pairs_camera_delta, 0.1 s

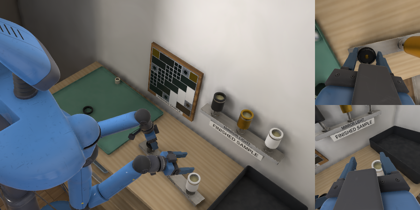R 131 252 1617, 87 4 49, 32 71 -63, 72. L -21 188 1860, 21 60 77, 29 72 -64, 57. Base. Camera 1573, 8 -68 -73

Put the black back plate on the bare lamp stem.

R: position x=+0 y=+0 z=+0 | L: position x=-1 y=+5 z=+4 grip=+15 | base forward=+0 left=+0 turn_left=+0.0
